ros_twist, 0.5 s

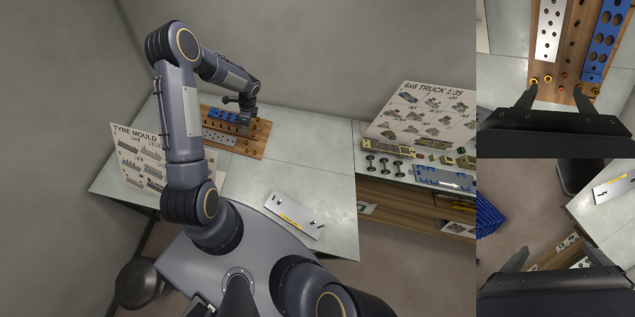R 331 -430 1158, 1 0 -100, 29 96 0, 110. L 489 313 899, -1 0 -100, 93 37 -1, 72. Base. Head 35 61. Camera 26 37 1575, 39 27 -88, 57 -82 0

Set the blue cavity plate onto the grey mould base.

right_twist: {linear: {x: 0.000, y: 0.001, z: 0.000}, angular: {x: 0.00, y: 0.00, z: 0.00}}
right_gripper: {position: 0.110}
left_twist: {linear: {x: 0.092, y: 0.209, z: -0.011}, angular: {x: 0.00, y: 0.00, z: -0.17}}
left_gripper: {position: 0.072}
cmd_vel: {linear: {x: 0.000, y: 0.000}, angular: {z: 0.000}}
head: {pan: 0.00, tilt: 0.00}
